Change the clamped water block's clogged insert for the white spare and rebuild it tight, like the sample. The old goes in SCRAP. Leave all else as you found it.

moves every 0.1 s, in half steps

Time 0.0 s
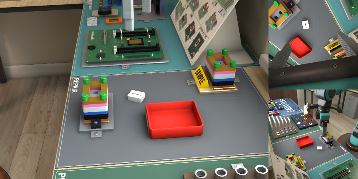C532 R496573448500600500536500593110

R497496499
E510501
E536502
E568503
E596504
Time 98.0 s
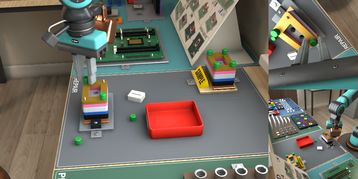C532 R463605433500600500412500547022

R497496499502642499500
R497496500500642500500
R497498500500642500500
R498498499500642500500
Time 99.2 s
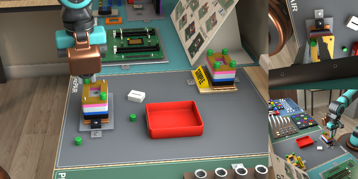C532 R463605433500600500600500509022

R498496500500642500500
R498498500500644500500
R498498498500636500500
R497498499500598500500
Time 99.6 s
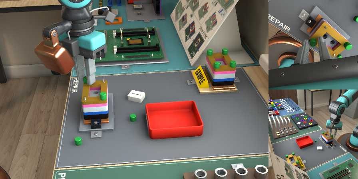C532 R463605433500600500581500442022

hold
hold
hold
hold
hold
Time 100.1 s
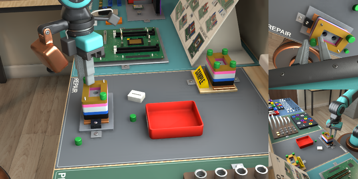C532 R463605433500600500566500425022

R498498499500454500478
R498496499500410500500
R499496499500374500500
R499496498500362500500
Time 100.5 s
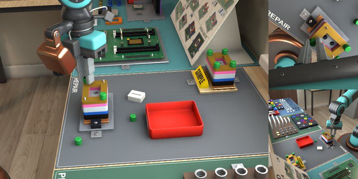C532 R463605433500600500590500456014

R498496501500358500500
R498496501500358500500
R498496500500358500500
R498496500500358500500
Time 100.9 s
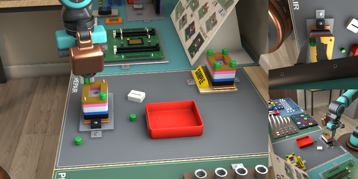C532 R463605433500600500594500535014

R498496499500356500500
R498496499500356500500
R499496499500358500500
R497496499502358499500
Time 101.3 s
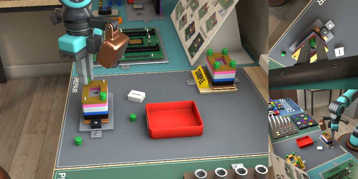C532 R463605433500600500538500593014

R497496499502358499500
R498494500500358500500
R498494500500358500500
R498494500500356500500
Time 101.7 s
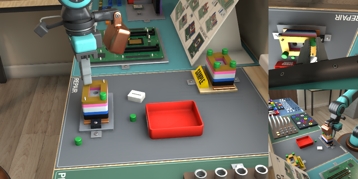C532 R463605433500600500458500591014

R498494499500356500500
R498494499502358501500
R499494499501358501500
R497494499500358500500
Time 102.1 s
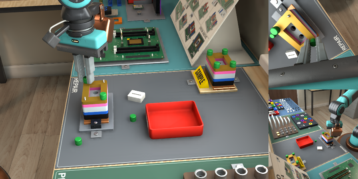C532 R463605433500600500405500531014

R497494499500358500500
R498494498500358500500
R498494500500356500500
R498494499500356500500
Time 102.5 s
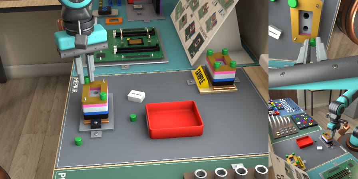C532 R463605433500600500412500452014

R498494499500356500500
R498494499500366500500
R499494498500404500500
R497498499500448500500
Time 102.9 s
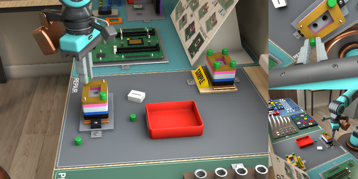C532 R463605433500600500464500407014

hold
hold
hold
hold
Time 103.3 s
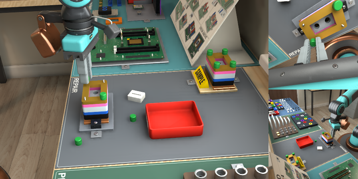C532 R463605433500600500478500403014

R500486500500530500500
R498476502500564500500
R494474522500594500500
R487480544500610500500
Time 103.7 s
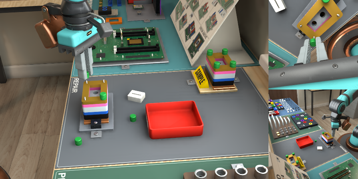C532 R463602434500600500451500413014

R484488557500620500500
R483492562500624500500
R482496559500628500500
R484498558501628498500
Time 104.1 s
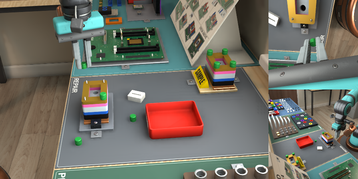C532 R460601445499600499404499474014

R483500556501630498500
R484506554502630498500
R485516550502630500500
R488532539502634500500
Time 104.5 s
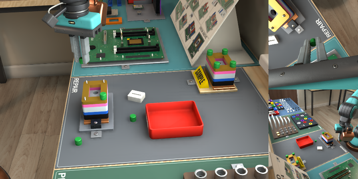C532 R458602453500600500407500538014

R491546525500638500500
R496556512500640500500
R497562506500636500500
R497564501500614500500
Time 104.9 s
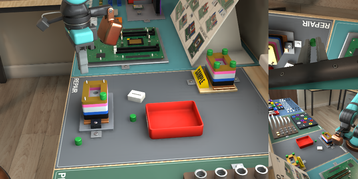C532 R458613457499600500470500596014

R498562499500586500500
R497552497500550498500
R498542498500524498500
R498524498
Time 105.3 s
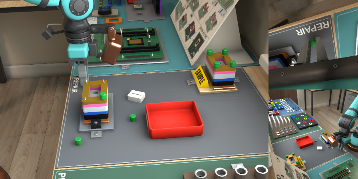C532 R458621456500600500500500600014

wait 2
R498498500
hold
R498498500500500500513
hold
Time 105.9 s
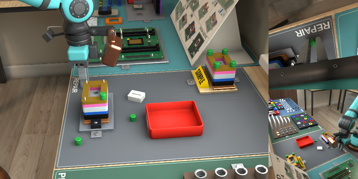C532 R458622456500600500500500600017

hold
hold
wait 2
R498466500500508500500
R498434498500522500500
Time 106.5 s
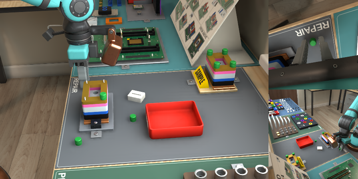C532 R458620457500600500502500600027

R498402498500560500500
R500392494500598500500
R511404472500626500500
R523426441500638500500
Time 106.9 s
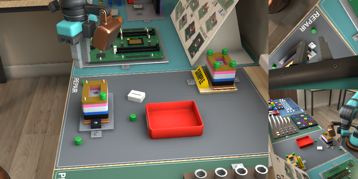C532 R459604454500600500554500584027

R534456413500644500500
R542476398500646500500
R544490391499646502500
R547496384499646502500
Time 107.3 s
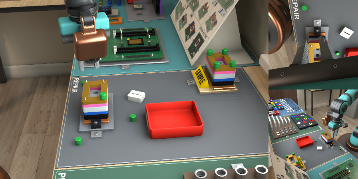C532 R466600438500600501599500516027

R553498369498646501500
R556502357498644500500
R545512386498632500500
R526524433497616499500
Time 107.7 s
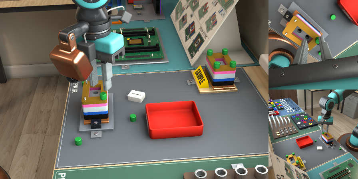C532 R474601418500600501580501440027

R508528474497588499500
R499530493497560500500
R499520499500534500500
R498512499
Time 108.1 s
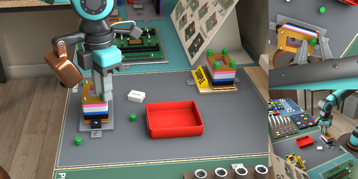C532 R475606416500600500555500417027

R498502499
hold
hold
R498498499500454500473
R498498499500408500500
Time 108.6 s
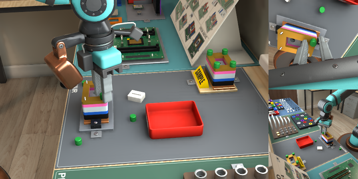C532 R475606416500600500558500419017

R498498499500374500500
R499496499500362500500
R497496499499358498500
R497496499499356498500
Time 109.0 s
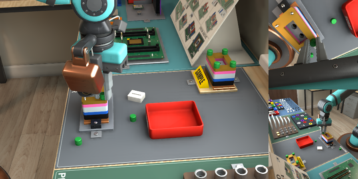C532 R475606416499600500598501480014

R498496500500356498500
R498496500500358500500
R498496500500358500500
R498496499500358500500
